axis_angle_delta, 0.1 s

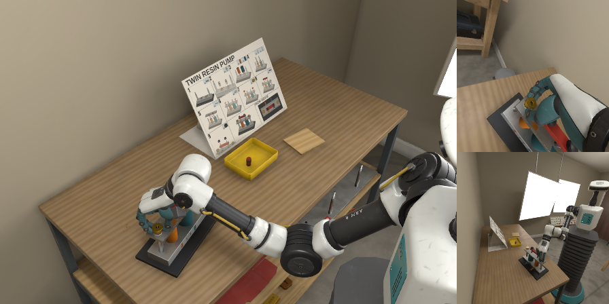R 610 -189 145, 1 0 -100, 99 14 1, 23, tips 14 27 124, 24 65 126, 6 66 125, -10 43 56, -22 42 51. Base. Camera 255 481 1061, 18 -73 -66, -97 -24 0

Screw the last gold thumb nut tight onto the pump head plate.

position: 0.0 0.0 -0.1; rotation: -0.01 0.00 -1.00 15.6; gripper: 0.8; thumb: 0.2 1.1 -0.2; index: -0.1 -0.6 -0.1; middle: 0.0 -0.5 -0.2; ring: 0.0 -0.1 0.0; little: 0.0 0.0 0.0
base: 0.0 0.0 0.0
